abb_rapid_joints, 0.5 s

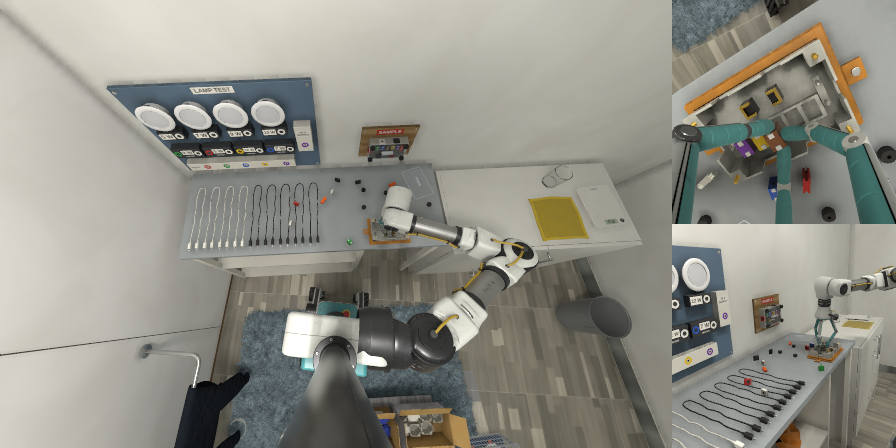R joints 73 53 -86 132 67 -93 39, 488 -183 45, 8 -8 -99, 77 64 1, 12, tips 0 -18 199, 2 1 199, -15 9 199. Torso joints 340. Base. Camera 107 5 1042, 34 4 -94, 10 -99 0
MoveAbsJ [73.1,53.0,-85.7,132.3,67.1,-93.0,39.4], vmax, fine, tool0;
g_MoveTo 12.4;
Set_thumb [0.0,-18.1,198.7];
Set_index [1.8,1.3,198.8];
Set_middle [-15.1,8.7,199.2];
Set_torso [340.0];
Set_base [0.0,0.0,0.0];

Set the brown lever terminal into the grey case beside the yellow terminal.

MoveAbsJ [72.0,53.2,-85.9,131.7,66.2,-91.6,39.4], vmax, fine, tool0;
g_MoveTo 0.2;
Set_thumb [0.0,-12.8,197.1];
Set_index [-4.9,-2.5,195.8];
Set_middle [-7.1,1.7,196.2];
Set_base [0.0,-0.1,0.0];
